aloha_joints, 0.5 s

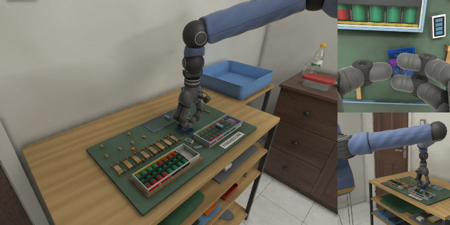R joints 105 43 -116 106 -72 6 65, 742 -269 44, -1 0 -100, 6 100 0, 2, tips 0 -14 159, 15 13 161, -15 7 158. Torso joints 638. Base. Camera 288 308 520, 61 -61 -50, -70 -71 1
[1.825, 0.745, -2.030, 1.851, -1.255, 0.098, 1.143, 0.01, 0.000, -0.014, 0.159, 0.015, 0.013, 0.161, -0.015, 0.007, 0.158, 0.638, 0.000, 0.000, 0.000]

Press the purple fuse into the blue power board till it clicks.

[1.812, 0.744, -2.033, 1.854, -1.245, 0.086, 1.123, 0.00, 0.000, -0.009, 0.156, 0.015, 0.008, 0.158, -0.015, 0.007, 0.158, 0.638, 0.000, 0.000, 0.000]
